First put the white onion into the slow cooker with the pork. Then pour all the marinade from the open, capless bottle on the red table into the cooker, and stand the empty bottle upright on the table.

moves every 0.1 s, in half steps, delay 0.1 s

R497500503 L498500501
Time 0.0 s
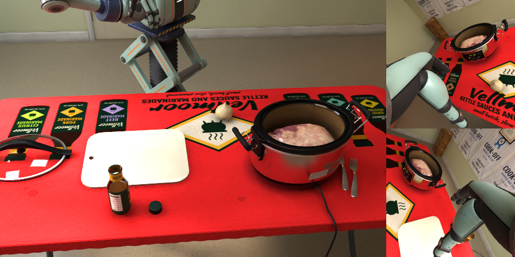C539 R461615529500600500577500436096t515488623i521606624m504606625r487607622e377613571 L527620607500600499423501564096t515512623i521394624m504394625r487393622e559584687

R497512503 L498498501
R499532506500498500500
R503554507500496500500
R504572507500492500500
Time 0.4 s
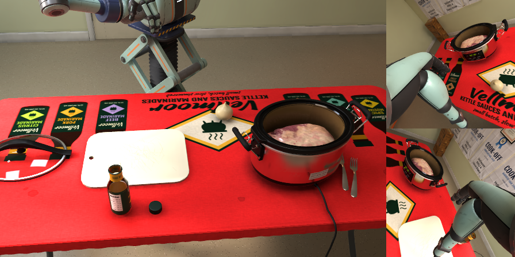C539 R462622529500600500578500437096t515488623i521606624m504606625r487607622e376619568 L527620607500600499423500564096t515512623i521394624m504394625r487393622e559584687

R504574509500488500500
R504562511502488500500
R504552511502488500500e527566463
R503550513500488500500e543580457
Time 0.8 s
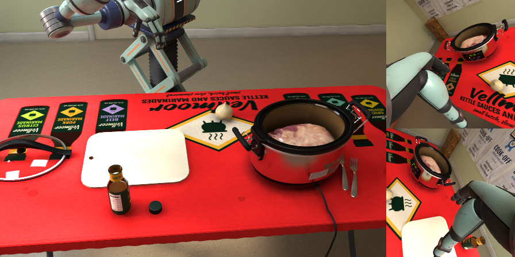C539 R465635531500600501583500444096t515488623i521606624m504606625r487607622e380638559 L527620607500600499423500564096t515512623i521394624m504394625r487393622e559584687

R507554512500486500500e548586460
R519572515500480500500e547586474
R530590521500474500500
R541600528500470502500
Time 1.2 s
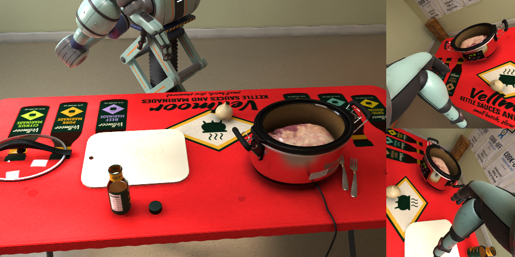C539 R469649533501600501590500456096t515488623i521606624m504606625r487607622e392662553 L527620607500600500423500564096t515512623i521394624m504394625r487393622e559584687

R547594529500470502500
R552588533500470500500
R560586534500470498500
R564578535500472498500
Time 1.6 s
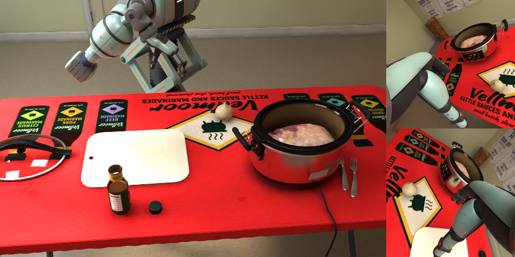C539 R481669539500600500597500477096t515488623i521606624m504606625r487607622e396674554 L527620607500600499423500564096t515512623i521394624m504394625r487393622e559584687

R569572539498472500500
R575564540498472500500
R578558543500470498500
R582550544500470498500
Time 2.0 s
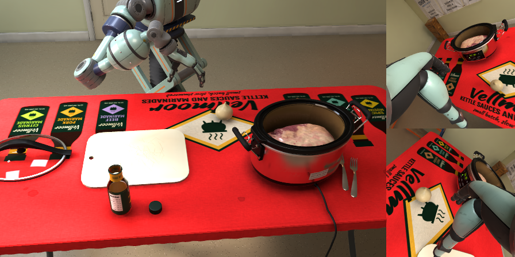C539 R498684547500600500600500499096t515488623i521606624m504606625r487607622e406681552 L527620607500600499423500564096t515512623i521394624m504394625r487393622e559584687

R586546545500472498500
R588540547498476500500e611548501
R590534548498478500500
R584526546500484498500
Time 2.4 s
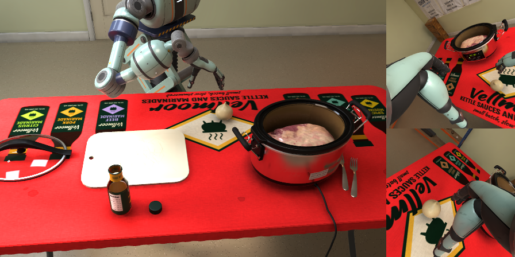C539 R517693557499600500598501518096t515488623i521606624m504606625r487607622e426689552 L527620607500600500423500564096t515512623i521394624m504394625r487393622e559584687

R573520540500492498500
R556512532
R542506524
R522504513
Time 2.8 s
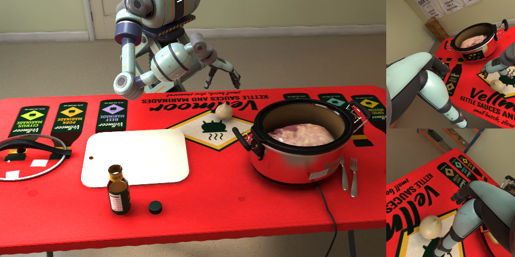C539 R531697563500600500598500521096t515488623i521606624m504606625r487607622e439692554 L527620607500600499423500564096t515512623i521394624m504394625r487393622e559584687

R505500505
R498498501
hold
hold
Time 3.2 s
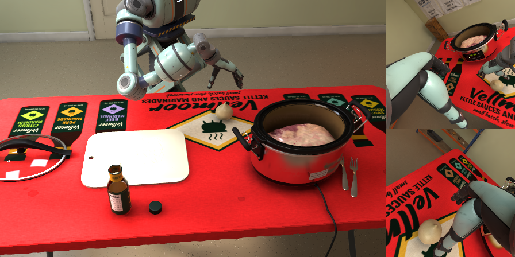C539 R532697564500600500598500521096t515488623i521606624m504606625r487607622e440693554 L527620607500600499423500564096t515512623i521394624m504394625r487393622e559584687

hold
R497496503
R495496503
hold
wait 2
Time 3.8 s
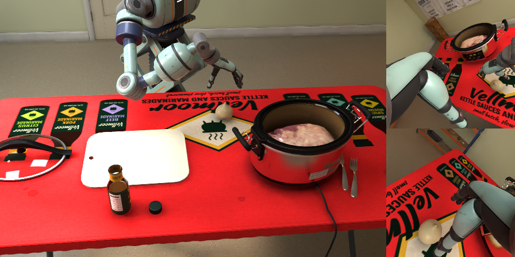C539 R531697564500600500598500521096t515488623i521606624m504606625r487607622e440693554 L527620607500600499423500564096t515512623i521394624m504394625r487393622e559584687

R500514502t500503501i500497501m500497500r500497500
R500534500t500504501i500498501m500499500r500495500
R498552500t500517504i500491503m500495501
R498564500t500501500i500498500m500498500r500499500
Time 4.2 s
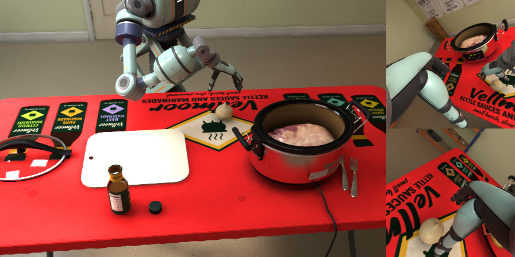C539 R532703564500600500598500521094t515494625i521602626m504604625r488602622e437695556 L527620607500600499423500564096t515512623i521394624m504394625r487393622e559584687

R498576501t500508502i500497501m500498500r500499500
R498580501t500515501i500495501m500496500
R498574501t500496499i500504499m500499500
R498562501t500500499i500502499m500498500
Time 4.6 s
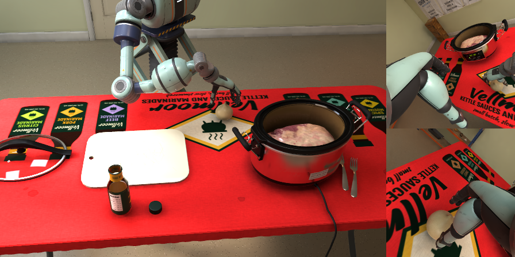C539 R532720564500600500598500521077t515505627i521596627m504600626r488601622e432701560 L527620607500600499423500564096t515512623i521394624m504394625r487393622e559584687

R498548501t500487497i500506498m500501499
R500532502m500501500r500501500
R500516502
R498504501t500497500
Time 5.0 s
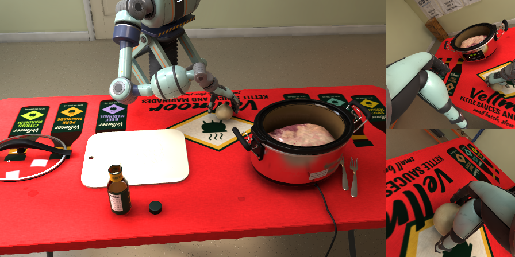C539 R532728564500600500598500521093t515493624i521601625m504601625r488602622e430704562 L527620607500600499423500564096t515512623i521394624m504394625r487393622e559584687

hold
R498498501
Rt500503500i500497500m500499500r500498500
Rt500505500i500494500m500496500r500495500
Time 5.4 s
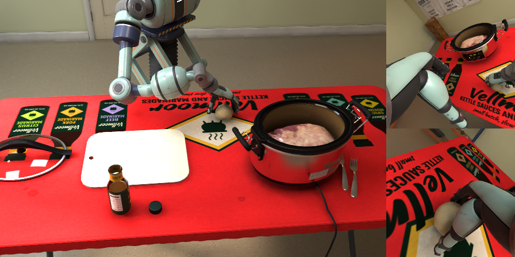C539 R532728564500600500598500521093t515493624i521601625m504601626r488602622e430704562 L527620607500600499423500564096t515512623i521394624m504394625r487393622e559584687

hold
Rt500504500i500495500m500496500r500495500
Rt500505500i500494500m500496500r500495500
Rt500505500i500494500m500495500r500495500
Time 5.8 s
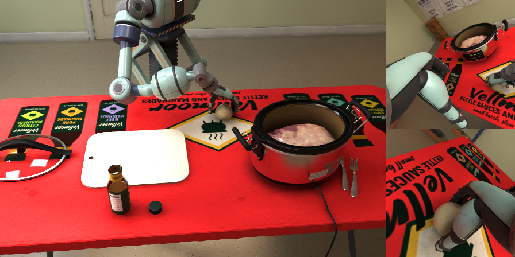C539 R532728564500600500598500521081t515499624i521593625m504596626r488595622e430704562 L527620607500600499423500564096t515512623i521394624m504394625r487393622e559584687

Rt500505500i500494500m500495500r500495500
Rt500505500i500501500m500495500r500495500
Rt500505500m500495500r500495500
Rt500504500m500495500r500495500
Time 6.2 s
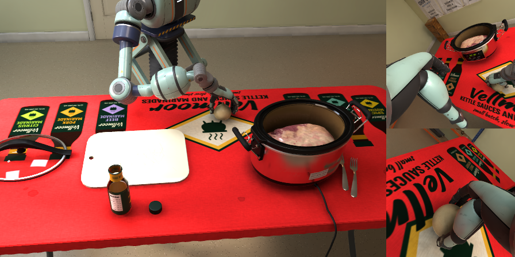C539 R532728564500600500598500521071t515505624i521592625m504590626r488589622e430704562 L527620607500600499423500564096t515512623i521394624m504394625r487393622e559584687

Rt500504500m500499500r500495500
Ri500497500r500498500
Rt500510500i500493501m500497500
Rt500516499i500489500m500494499
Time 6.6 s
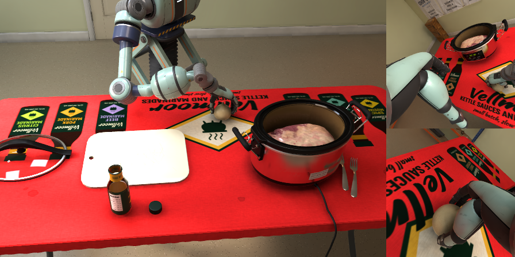C539 R532728564500600500598500521068t515507624i521590625m504590626r488585622e430704562 L527620607500600499423500564096t515512623i521394624m504394625r487393622e559584687

R498494501t501516499i500491500m500493499
R498478501t501517499i500490500m500491499r500499500
R500456502t501517499m500491499r500497500
R500432502i499490500
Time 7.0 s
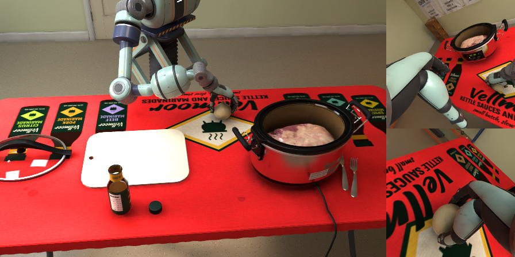C539 R532724564500600500598500521065t515508625i521588626m504589625r488584622e431702561 L527620607500600500423500564096t515512623i521394624m504394625r487393622e559584687

R498414500
R498398501
R498390501500502500500
R500386502497504495500
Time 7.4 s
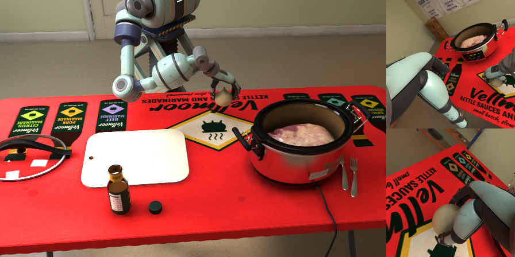C539 R532704564500600500598500521065t516508625i521587626m504589625r488583622e437695555 L527620607500600500423500564096t515512623i521394624m504394625r487393622e559584687

R500388500496508493500e549464483
R503388497496510491500t500518498r500498500
R511388486496512491500
R525398473494514490500
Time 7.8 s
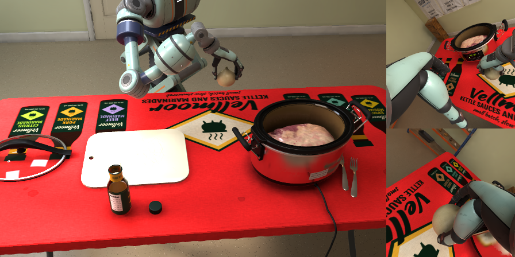C539 R533680562506600496599495514065t516508624i521587626m504589625r488583622e445686551 L527620607500600499423500564096t515512623i521394624m504394625r487393622e559583687

R539408458494514488500
R552432444494512488500
R561450434494512490500
R566470429494512490500
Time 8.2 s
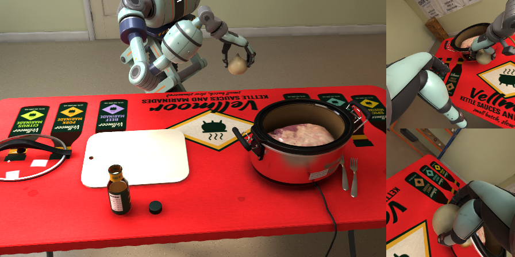C539 R545665550513599492599488505065t516508624i521587626m504589625r487583622e456676549 L527620607500600499423500564096t515512623i521394624m504394625r487393622e559583687

R569484424493512488500t499518499r500498500
R572496420493512488500
R572498420492514490500
R571500422492514490500
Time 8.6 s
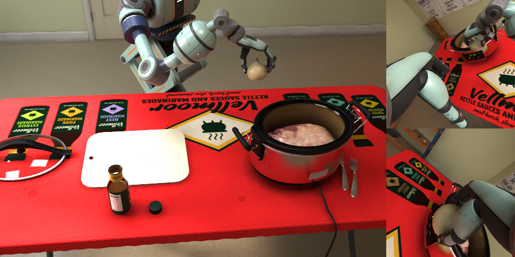C539 R561663532519597486598480496065t515508625i521587626m504589625r487583622e465671550 L527620607500600499423500564096t515512623i521394624m504394625r487393622e559583687

R571500424493512488500
R571500422493512488500
R569502424492512490500
R561512434494508492500
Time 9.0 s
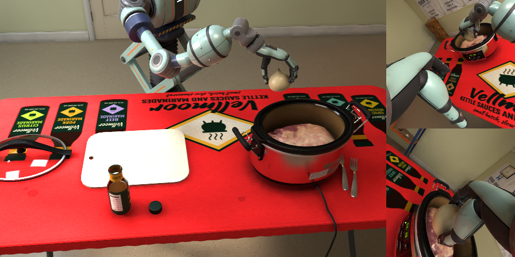C539 R577663515524595481596473488065t515508625i521587626m504589625r487582622e476664554 L527620607500600499423500564096t515512623i521394624m504394625r487393622e559583687

R550524446
R537538457497502497500
R525566471
R511588486
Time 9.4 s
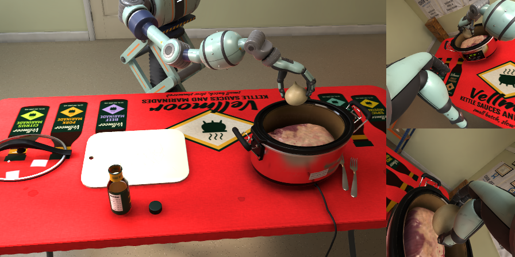C539 R587671505526594479595471487065t515508625i521587626m504589625r487582622e484658558 L527620607500600499423500564096t515512623i521394624m504394625r487393622e559583687

R500594498
R494578507
R491560512
R489542514
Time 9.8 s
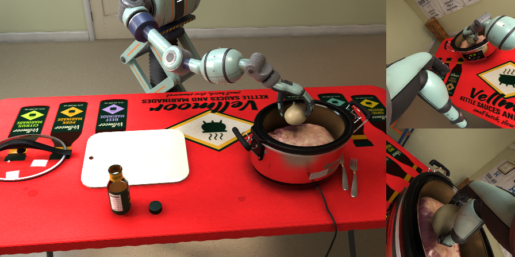C539 R587689504526594479595471486065t515508625i521587626m504589625r487582622e483668559 L527620607500600500423500564096t515512623i521394624m504394625r487393622e559583687

R489528514
R491518512
Rt498519498m501492499
hold
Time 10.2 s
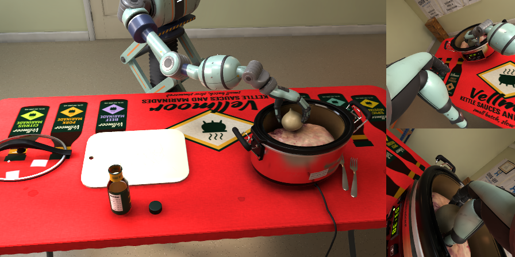C539 R587694506526594478595471486065t515508625i521587626m504589625r487583622e481672560 L527620607500600499423500564096t515512623i521394624m504394625r487393622e559583687

hold
R492496506t500517499i500492500m501493500
R493494504t500507500i500497500m500497500r500499500
R495494505t501500500i499500500m499500500r500501500
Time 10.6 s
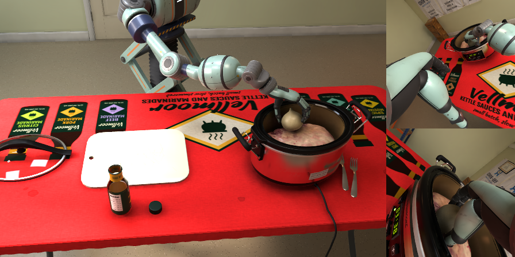C539 R586694506526594478595471486066t514508625i521587626m504589626r487583622e481672560 L527620607500600500423500564096t515512623i521394624m504394625r487393622e559583687

R495492505t500499500i500501500m500501500
R495492505i500501500r500501500
R495488505t499500500i500501500m500501500r500501500
R494480507t500499500i500502500m500502500r500503500
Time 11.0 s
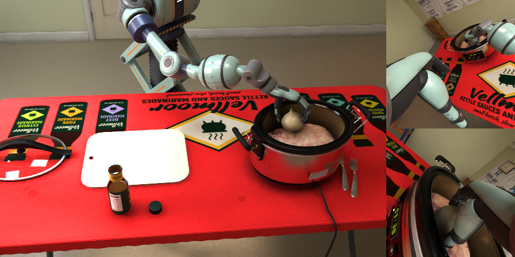C539 R587693505526594478595471486069t514506624i521588626m504591626r487584622e481671559 L527620607500600499423500564096t515512623i521394624m504394625r487393622e559583687

R494468507t500494500i500506500m500505500r500507500
R493454504t501491500i500509500m500508500r500513500
R493446504i500506500m500506500r500511500
R495448505i500503500m500502500
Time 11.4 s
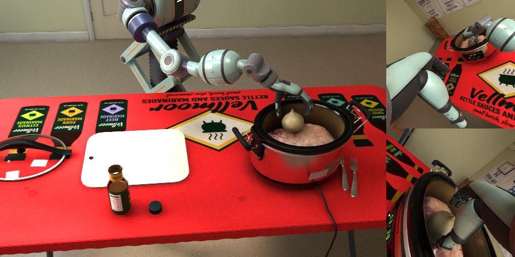C539 R586684506526594478595471487085t514498625i521597626m504598626r487596622e482667559 L527620607500600499423500564096t515512623i521394624m504394625r487393622e559583687

R495460505
R495476505
hold
hold
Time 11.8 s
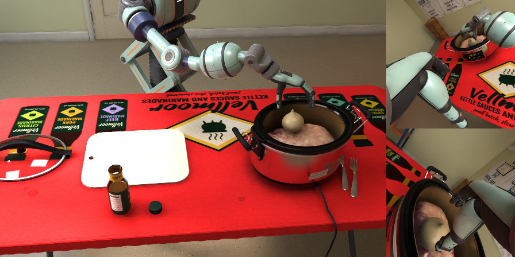C539 R586679506526594478595471487086t515496624i521597626m504597626r487598622e483665558 L527620607500600500423500564096t515512623i521394624m504394625r487393622e559583687

R495496505
R495486505e519470508 L497488503e508502492
R495470505e519454508 L497472503e508486492
R493454503e520442511 L495456503e508472492
R493452504e522438511 L495454503e508468492
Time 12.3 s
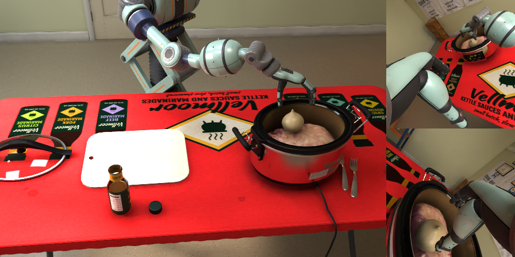C539 R587673505526594478595471487086t515496624i521597626m504597626r487598622e482659558 L527614607500600499423500564096t515512623i521394624m504394625r487393622e559579688

R494458507e520442511 L498460501e511470490
R495474505e520454511 L498474501e512482491
hold
hold
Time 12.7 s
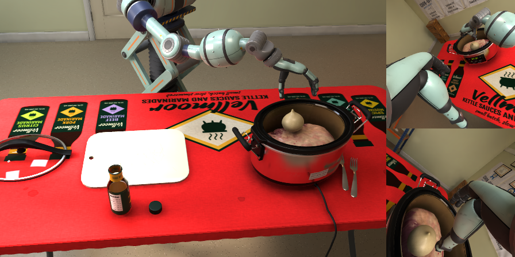C539 R587668506526594478595471487086t515496624i521597626m504597626r487598622e482653558 L527609607500600499423500564096t515512623i521394624m504394625r487393622e559572687

R495498505
L498496501
hold
R487496503497500497500t500496500i500503500m500503500r500504500
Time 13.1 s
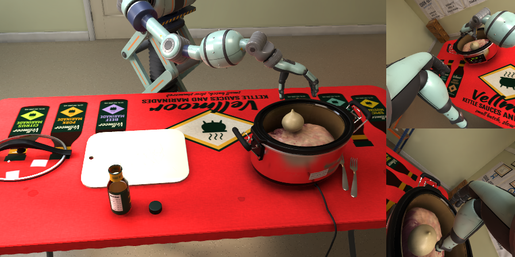C539 R587668506526594478595471487086t515496624i521597626m504597626r487598622e482653558 L527609607500600499423500564096t515512623i521394624m504394625r487393622e559572687

R467496499489498495500i500504500m500504500
R443500491485496494500
R418500483483498492500
R400500479487504487500
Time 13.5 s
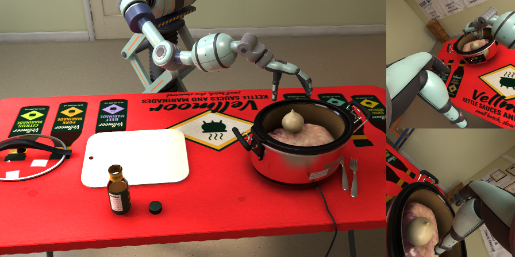C539 R576668503530590469594466491094t515492624i521601626m504601626r487601622e470663553 L527609607500600500423500564096t515512623i521394624m504394625r487393622e559572687

R392500479494510480500
R389500476504514474500
R391500475511518472500
R393502475513520470500
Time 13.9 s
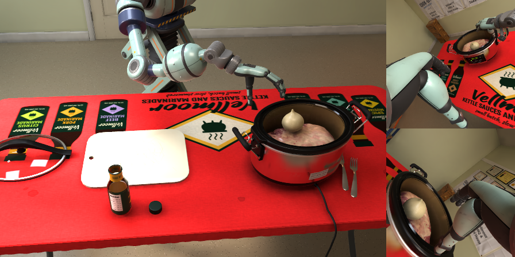C539 R554668497542584466585450482094t515492624i521601626m504601626r487601622e446675551 L527609607500600499423500564096t515512623i521394624m504394625r487393622e559572687

R393502475515522471500
R395502476515522473500
R397502476515522473500
R397502476515522473500
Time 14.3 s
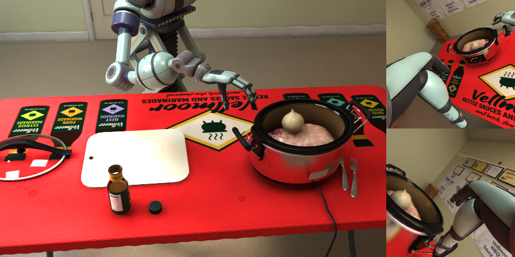C539 R532668492554577466568437463094t515492624i521601626m504601626r487601622e426684555 L527609607500600500423500564096t515512623i521394624m504394625r487393622e559572687

R399502476515522473500
R403502477517522473500
R408502481517522473500
R414502482515522473500e491540539
